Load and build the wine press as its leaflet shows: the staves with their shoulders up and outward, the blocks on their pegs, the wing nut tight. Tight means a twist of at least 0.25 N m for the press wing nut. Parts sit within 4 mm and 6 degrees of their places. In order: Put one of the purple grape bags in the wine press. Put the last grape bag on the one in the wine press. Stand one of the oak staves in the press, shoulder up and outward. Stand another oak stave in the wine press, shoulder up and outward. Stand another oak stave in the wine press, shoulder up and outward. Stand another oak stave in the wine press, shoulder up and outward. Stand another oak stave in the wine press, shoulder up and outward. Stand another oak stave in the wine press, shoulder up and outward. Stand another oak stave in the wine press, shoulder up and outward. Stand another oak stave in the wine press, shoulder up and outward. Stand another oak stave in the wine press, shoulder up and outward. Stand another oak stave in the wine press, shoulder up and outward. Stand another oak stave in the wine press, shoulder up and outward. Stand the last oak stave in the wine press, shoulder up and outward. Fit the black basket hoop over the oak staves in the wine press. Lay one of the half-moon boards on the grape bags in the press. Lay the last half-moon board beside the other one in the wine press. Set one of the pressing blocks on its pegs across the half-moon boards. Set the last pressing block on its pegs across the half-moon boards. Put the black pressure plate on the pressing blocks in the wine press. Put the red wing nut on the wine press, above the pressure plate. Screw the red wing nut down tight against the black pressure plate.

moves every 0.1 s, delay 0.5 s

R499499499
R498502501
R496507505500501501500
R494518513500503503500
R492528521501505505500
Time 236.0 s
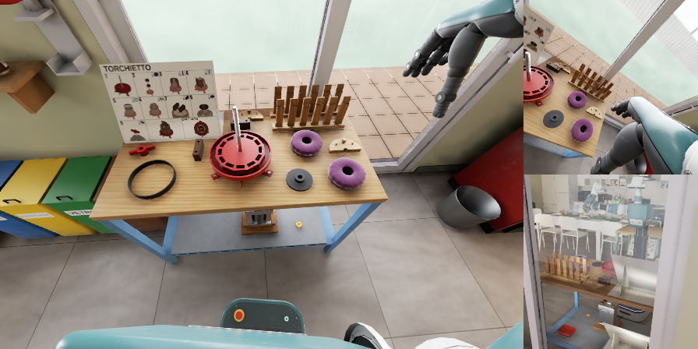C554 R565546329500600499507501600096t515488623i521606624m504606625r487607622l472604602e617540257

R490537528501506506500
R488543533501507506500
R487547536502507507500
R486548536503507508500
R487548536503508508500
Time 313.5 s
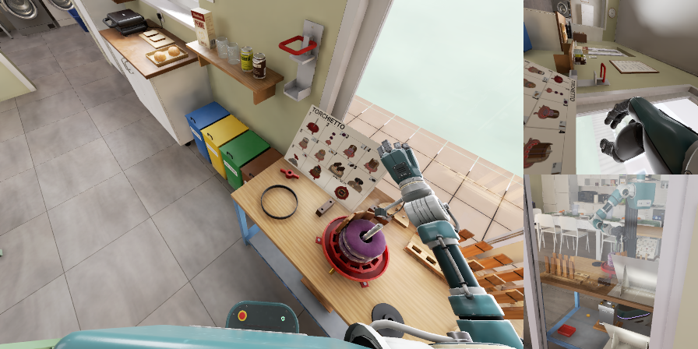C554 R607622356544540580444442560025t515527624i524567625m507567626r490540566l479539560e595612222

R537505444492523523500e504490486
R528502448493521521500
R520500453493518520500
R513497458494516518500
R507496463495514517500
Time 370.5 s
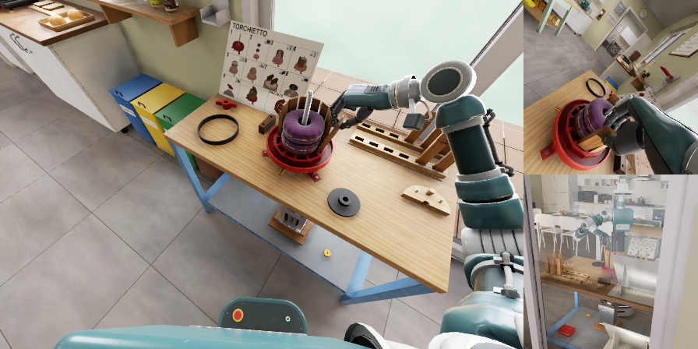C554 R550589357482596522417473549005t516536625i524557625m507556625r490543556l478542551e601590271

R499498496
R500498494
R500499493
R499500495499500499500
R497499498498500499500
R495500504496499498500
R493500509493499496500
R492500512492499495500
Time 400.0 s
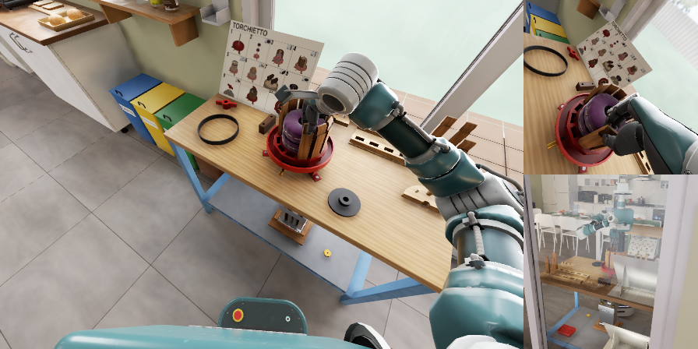C554 R529592356503600504498496600005t515537624i524557625m506556626r490543556l478542551e593578289

hold
hold
R499500499t500505499i500498500m500497499
Rt500499500i500499500m500499500
Ri500501500m500501500
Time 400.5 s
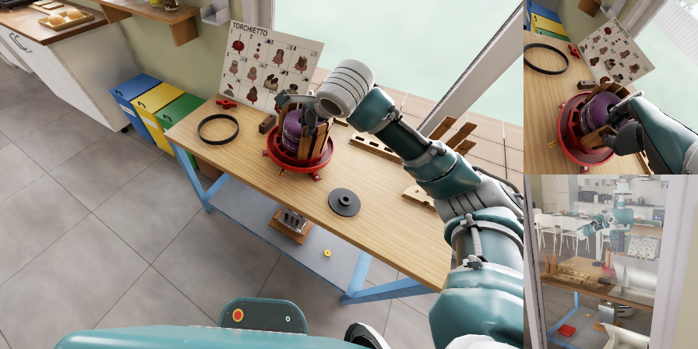C554 R529595356503600503498497600005t515537624i524557625m506556626r490543556l478542551e593580288

R499499499t500499500i500502500m500502500
R499493499t500499500i500503500m500503500
R500484499t500497500i500503500m500503500
R506472501500501500500t500492500i500508500m500509500r500498503l500499503
R516467503500502500500r500497504
R535478506500505500500i500504500m500506499r500498506l501498506
R553494509500508501500e525492477
R562504511499509501500l500500503e527495472
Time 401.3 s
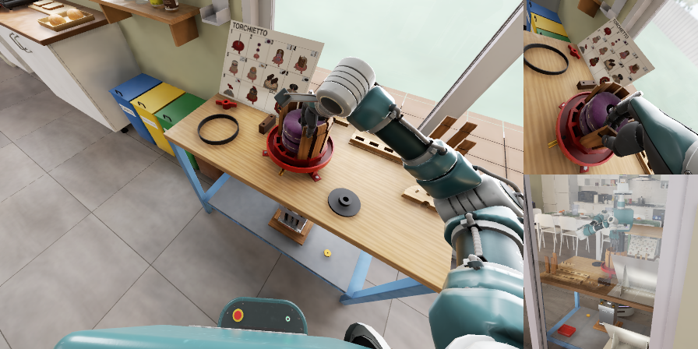C554 R529593356503600503498497600010t514534625i524560625m507559626r490543556l478542551e593579289

R563505511499509500500r500500502l500500502e524495473
R561505512500509500500r500500502
R561505512500509500500r500500502
R562505511500509500500r500500502l501500501
R563505511500509500500
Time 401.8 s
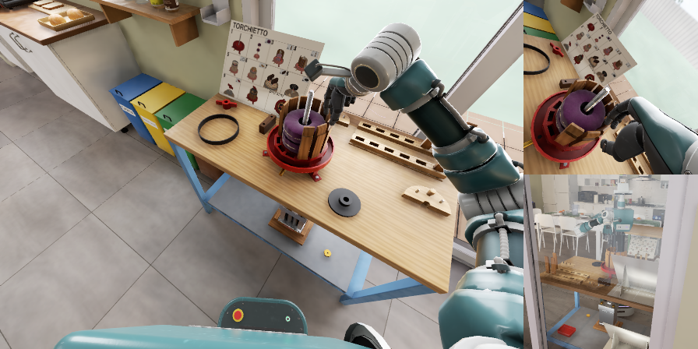C554 R546584359502600503507497600025t514527625i524567625m507567625r490540563l479539557e598574286

R562505511500509500500
R562505512500509500500
R562505512500509500500
R562505511501510500500e502494500
R561504511501510500500e500493503
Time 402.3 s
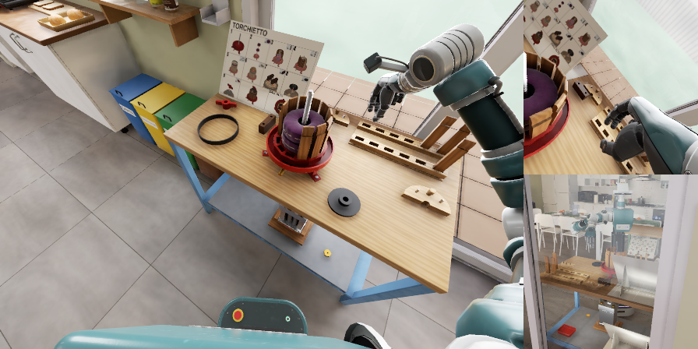C554 R579587366502600501523499597025t514527625i524566625m507567625r490540565l479539559e607571274

R562504511500509500500
R561505512500509500500
R560505512500509500500
R555506510501508500500
R546507509501507500500
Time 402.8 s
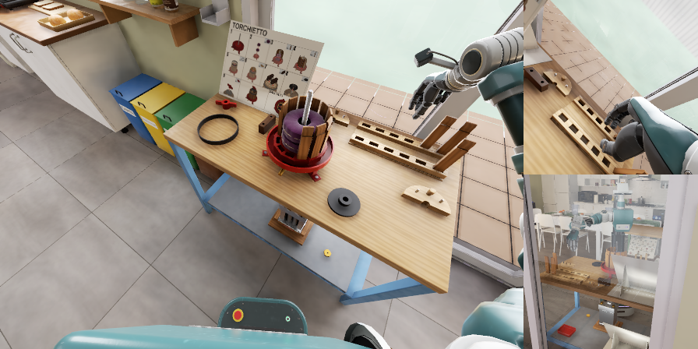C554 R612591372500600500539500592025t514527625i524566625m507567625r490540566l479539559e610569270

R528511505
R510512502500502499500
R501508500
hold
hold
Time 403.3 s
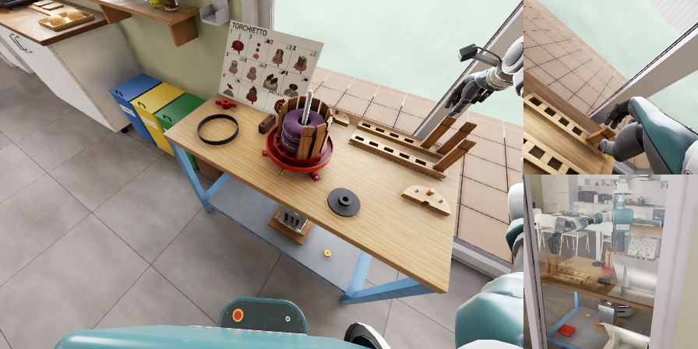C554 R643594378498600500552501585025t514527625i524566625m507567625r490540566l479539559e605565279

hold
hold
hold
R498498498
hold
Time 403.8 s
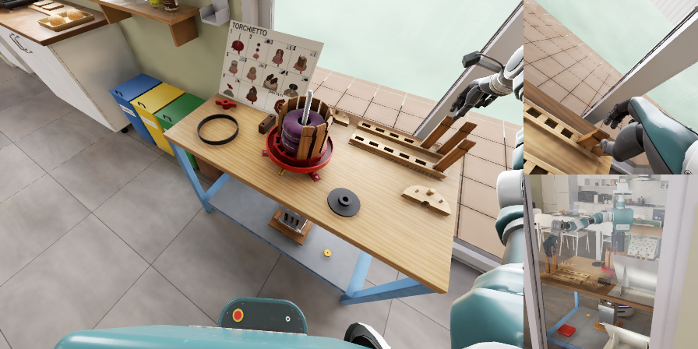C554 R649598379499600500554501584025t514527625i524566625m507567625r490540566l479539559e602563284

R498498498
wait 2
R498502498501501499500t501506499i500495500m500496500
R498507498
R499514498500501499500t500506500i500495500m500496500
R499517499500501500500i500495500m500496500
R498516499500501500500t500503500i500495500m500496500
R498511499t500504500i499495500m500496500
